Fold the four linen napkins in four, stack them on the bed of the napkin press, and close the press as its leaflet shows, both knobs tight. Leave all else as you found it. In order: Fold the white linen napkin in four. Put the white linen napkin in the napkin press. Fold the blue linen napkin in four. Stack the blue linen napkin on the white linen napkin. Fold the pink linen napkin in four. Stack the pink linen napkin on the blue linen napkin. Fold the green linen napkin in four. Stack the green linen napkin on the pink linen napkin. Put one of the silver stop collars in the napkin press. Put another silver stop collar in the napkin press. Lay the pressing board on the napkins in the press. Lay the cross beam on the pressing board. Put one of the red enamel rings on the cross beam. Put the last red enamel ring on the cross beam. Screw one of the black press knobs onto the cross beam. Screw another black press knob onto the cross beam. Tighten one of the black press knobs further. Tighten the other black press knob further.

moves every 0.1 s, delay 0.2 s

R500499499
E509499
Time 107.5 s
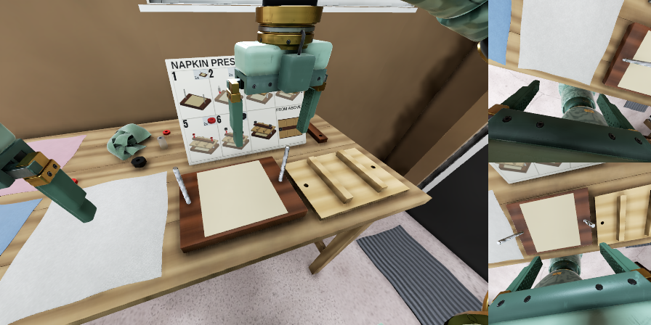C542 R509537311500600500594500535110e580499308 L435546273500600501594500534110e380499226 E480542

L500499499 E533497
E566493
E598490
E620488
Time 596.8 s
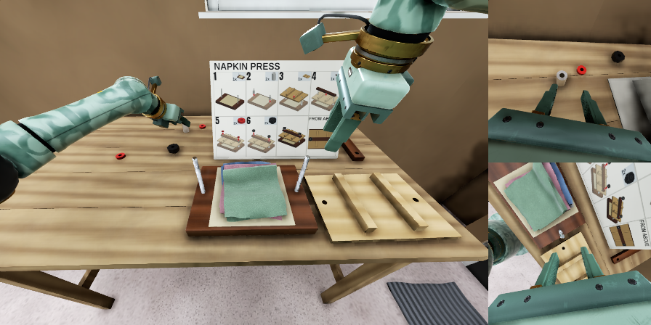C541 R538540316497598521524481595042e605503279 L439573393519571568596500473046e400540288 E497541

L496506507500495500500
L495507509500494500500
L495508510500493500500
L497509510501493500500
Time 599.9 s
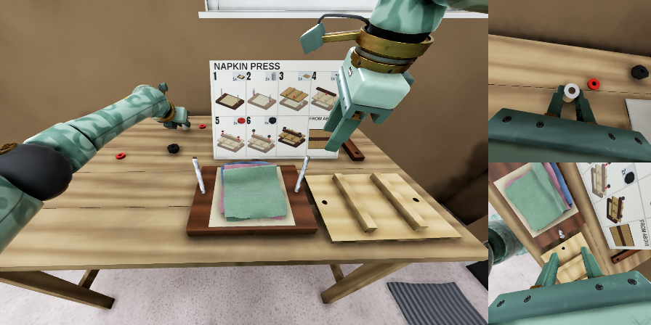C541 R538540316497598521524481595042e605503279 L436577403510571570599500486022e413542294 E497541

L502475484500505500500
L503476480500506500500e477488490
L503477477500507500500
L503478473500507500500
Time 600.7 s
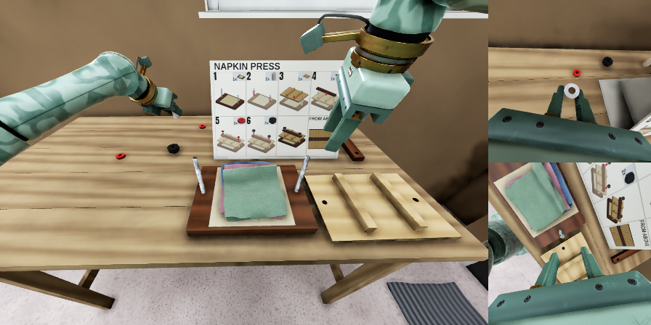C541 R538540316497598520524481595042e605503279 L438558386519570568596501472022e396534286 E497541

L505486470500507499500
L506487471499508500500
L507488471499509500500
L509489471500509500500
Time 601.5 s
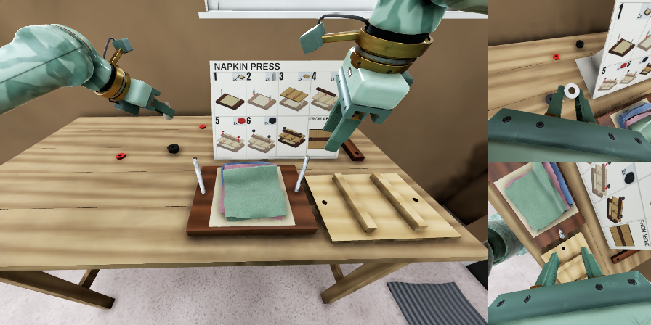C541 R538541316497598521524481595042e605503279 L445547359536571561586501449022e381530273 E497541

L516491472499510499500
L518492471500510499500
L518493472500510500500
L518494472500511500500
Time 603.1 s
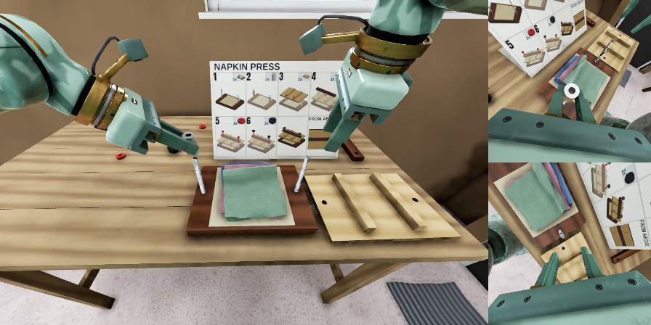C541 R538541316497598521524481595042e605503279 L473545317562571534548500412022e377530269 E497541

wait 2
L500500499
L500502499501499500500
L500504499
L500505499501500501500
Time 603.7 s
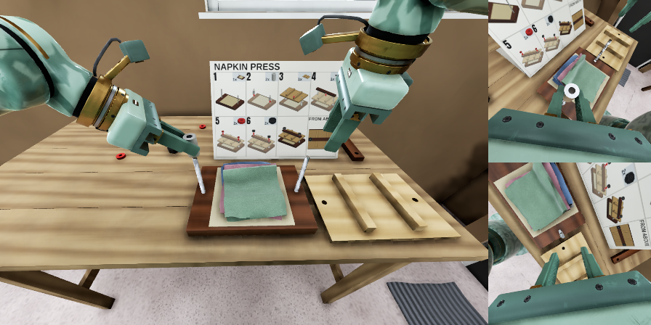C541 R538541316497598521524481595042e605503279 L474546317562571534547501412022e377531269 E497541

L500505499501500501500e499499499
L501505499e498498498
L500504499e499502499
L500504499e498504499
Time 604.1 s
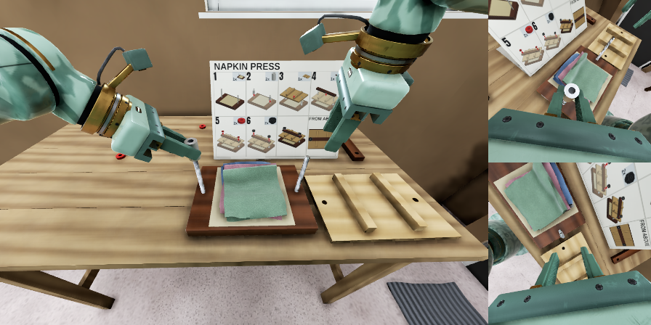C541 R538540316497598521524481595042e605503279 L474548317561571535548502412022e377531268 E497541

L500505500
L500505500
L500505499
L500504499
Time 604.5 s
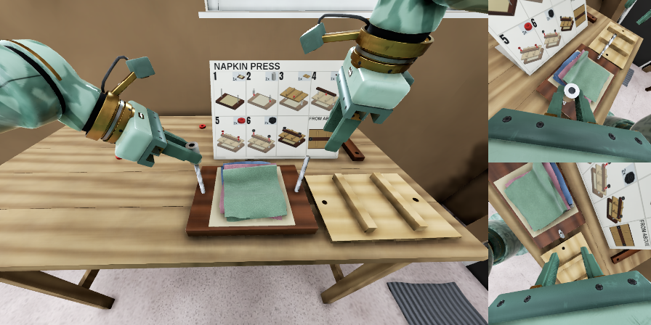C541 R538540316497598521524481595042e605503279 L474551317561571535548502412022e377532268 E497541

L500503499
L500502499
hold
hold
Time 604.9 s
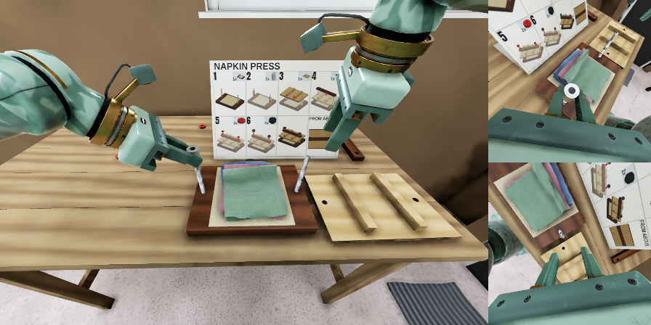C541 R538540316497598521524481595042e605503279 L474552317561571535548502412022e376533268 E497541

hold
L500501500
L500503500
L500505499
L500505499
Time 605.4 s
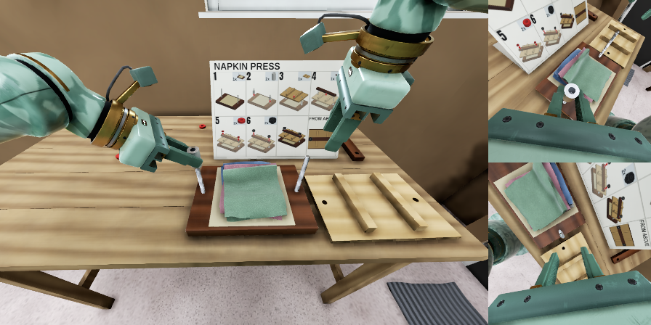C541 R538540316497598521524481595042e605503279 L474553317561571535548502412022e376534268 E497541

L501505499
L500505499
L500505499
L500505500
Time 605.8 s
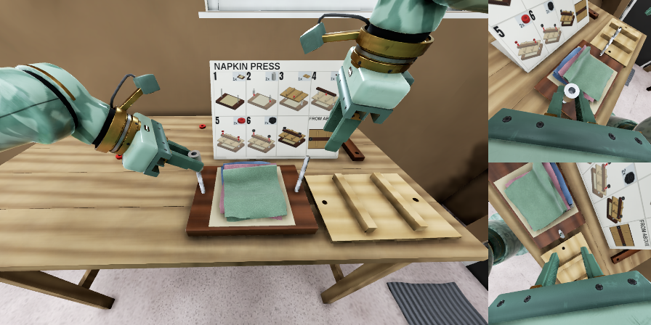C541 R538540316497598521524481595042e605503279 L474556317561571535548502412022e376535268 E497541

L500505500
L500504500
L500504499
L500505499
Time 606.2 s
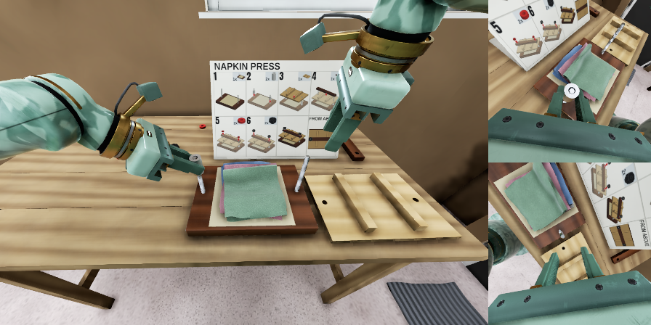C541 R538540316497598521524481595042e605503279 L474559317561571535548502412022e376536268 E497541

L500505499
L500504499
L500504500
L500505500
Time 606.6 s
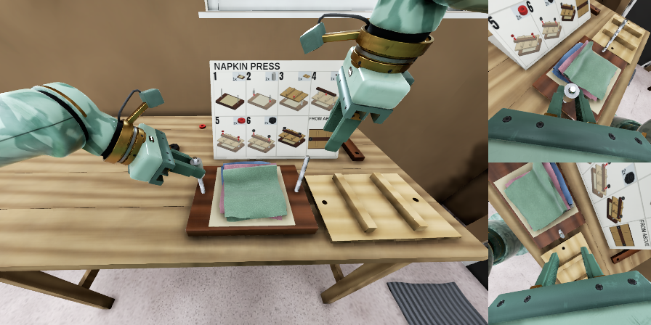C541 R538540316497598521524481595042e605503279 L474561317561571535548502412022e376538267 E497541

L501505499
L501505499
L500505500
L500505500
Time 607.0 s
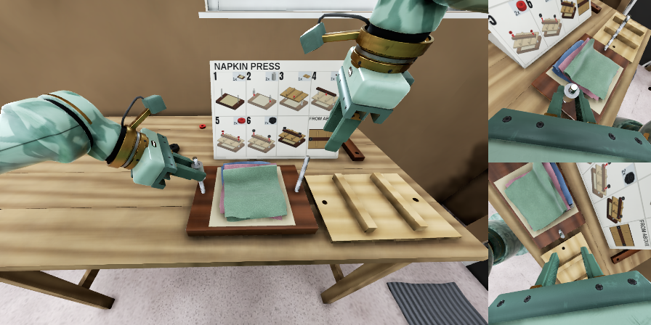C541 R538540316497598521524481595042e605503279 L474564317561571535548502412022e376539267 E497541

L500505499
L501504499
L500504500
L500505500
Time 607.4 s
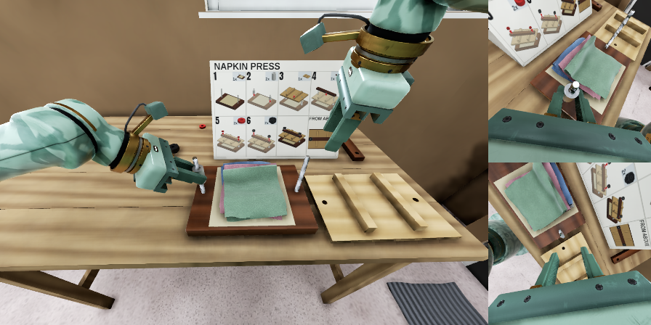C541 R538540316497598521524481595042e605503279 L474566317561571535548502412022e375540267 E497541

L500506500
L501505499
L501504499501500499500
L501505499
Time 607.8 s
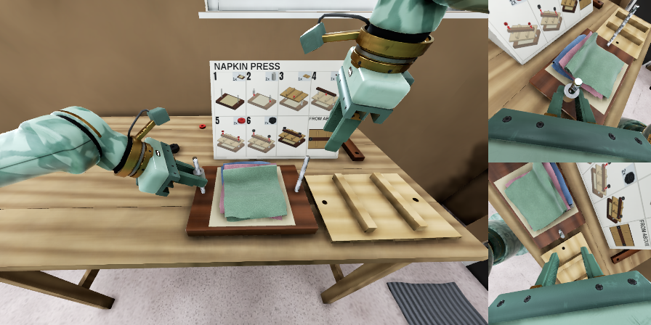C541 R538540316497598521524481595042e605503279 L474569317561571535548502412022e375542267 E497541

L500505500500500500500
L500505500
L501504500
L501504499
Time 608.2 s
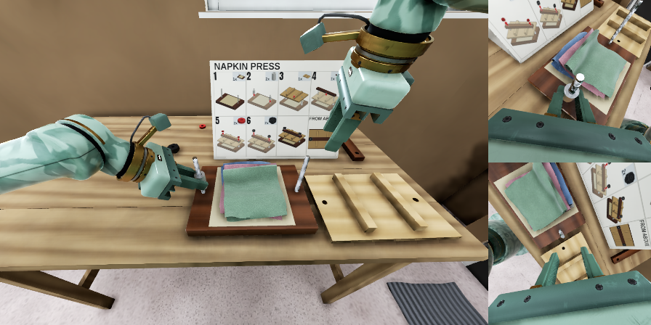C541 R538540316497598521524481595042e605503279 L474571317562571535548502412022e375543266 E497541

L501505499
L501505500
L501505500
L501505500
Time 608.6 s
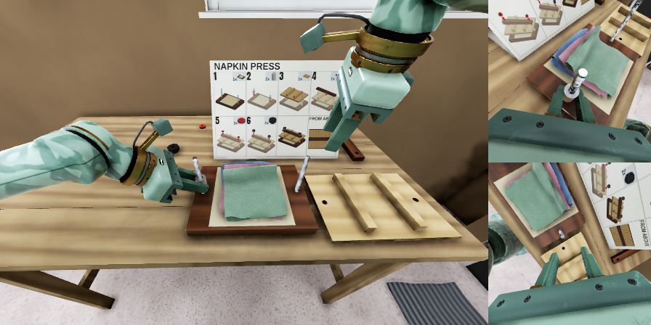C541 R538540316497598521524481595042e605503279 L474574317562571535548502412022e375545266 E497541

L500505500
L501505499
L501504499
L501503500
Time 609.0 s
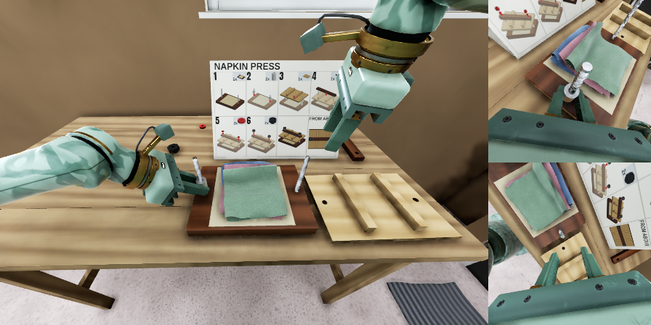C541 R538540316497598521524481595042e605503279 L474576317562570535548502412022e375546266 E497541

L500499500
hold
hold
hold
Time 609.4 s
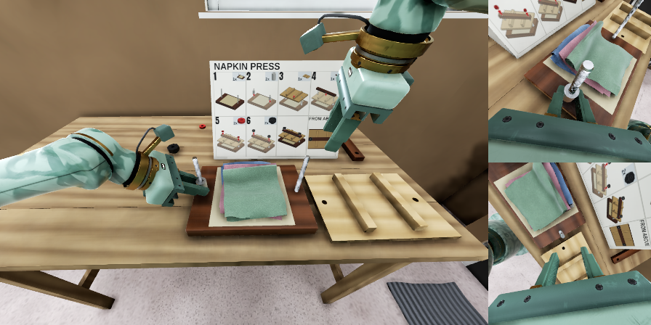C541 R538540316497598521524481595042e605503279 L474576317562570535548502412022e375546266 E497541

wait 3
R501499499500500500503 L501499499500500500510
R502498499 L501499499500500500504
R503498500 L500499499500500500512
R504498500
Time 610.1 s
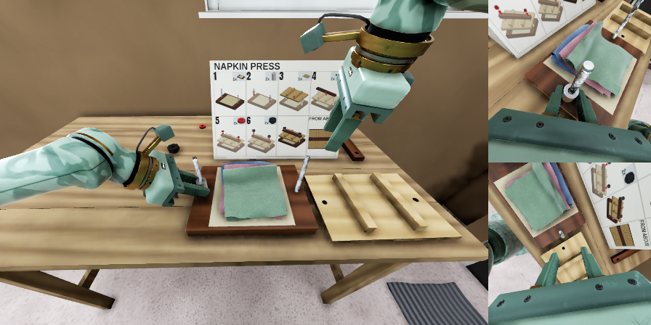C541 R538540316497598521524481595045e605503279 L474576317562570535548502412032e375546266 E497541

R509498499501502501500 L497496498500500500508
R518498496504507503500 L491487494
R526498493506512504500 L485479490
R530498491506513505500 L481477488500499501500
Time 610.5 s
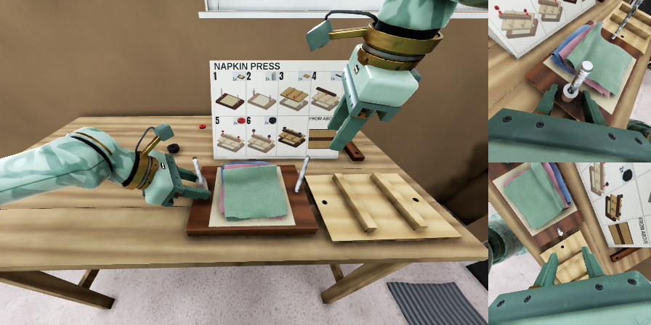C541 R541539316497597522527480594045e610504275 L473574316562570535548502412045e374544264 E497541

R531499490505513506500 L479479489499498503500
R531500489504514507500 L480481490498498505500
R530501488504514508500 L481484491498497506500
R529501487504514508500 L480487492497496506500
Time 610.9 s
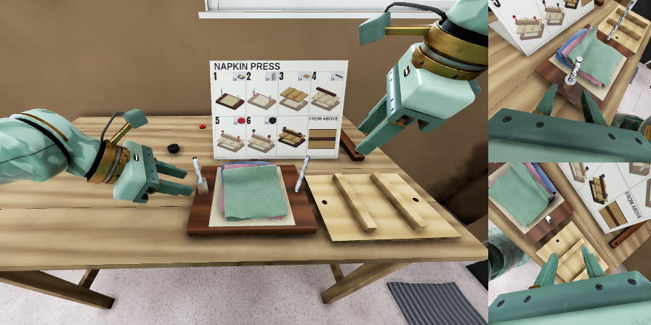C541 R555539312493595532547475585045e622511264 L464565312559572536550503413045e369538257 E497541

R528501487504514508500 L481488493497496507500
R527502488504513508500 L482488493497497507500
R527502489504513508500 L484488493498497506500
R527501490504514508500 L487488494498496506500
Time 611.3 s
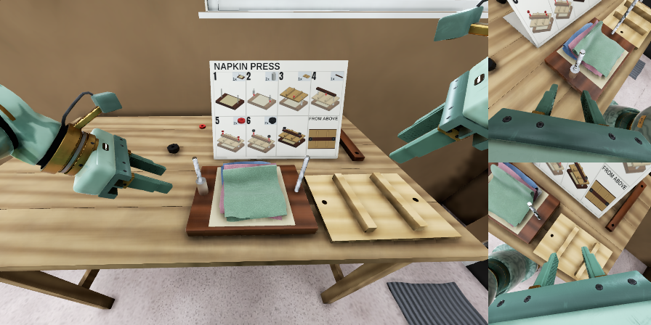C541 R568540307489591540567477570045e632521250 L455559308550579536554504416045e367534253 E497541

R526501491504513508500 L489487494497495507500
R525502493504511507500 L492486494495493509500
R523502495503509507500 L494485493493492510500
R522502496503508507500 L496485493492491510500
